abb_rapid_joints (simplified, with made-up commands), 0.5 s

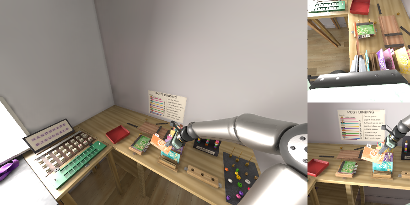R joints 88 18 79 130 29 33 -90, 458 -3 215, 37 47 -80, 81 -59 3, 2. Torso joints 475. Base. Camera 23 138 736, 88 -11 -46, -12 -99 0
MoveAbsJ [88.2,17.5,78.7,130.1,29.3,32.5,-90.2], v10, fine, tool0;
g_MoveTo 1.6;
Set_torso [474.6];
Set_base [0.0,0.0,0.0];

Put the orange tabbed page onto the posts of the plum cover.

MoveAbsJ [75.4,10.3,75.8,125.7,36.1,28.4,-71.5], v200, fine, tool0;
g_MoveTo 0.5;
Set_base [-0.1,0.0,0.0];
